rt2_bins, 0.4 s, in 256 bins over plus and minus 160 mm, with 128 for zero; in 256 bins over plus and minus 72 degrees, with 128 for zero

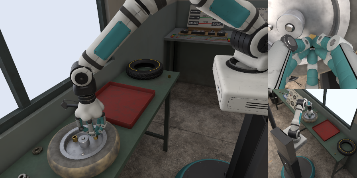R 608 286 107, 0 0 -100, -76 -65 0, 9, tips 0 -12 147, 12 -4 147, 7 10 147, -7 10 147, -12 -4 147. Base. Camera 289 758 611, 26 -82 -51, -96 -26 -6

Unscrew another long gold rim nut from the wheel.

0 128 128 121 128 129 157 242 128 128 128 128 128 128 129 129 128 128 128 128 128 128 128 128 128 128
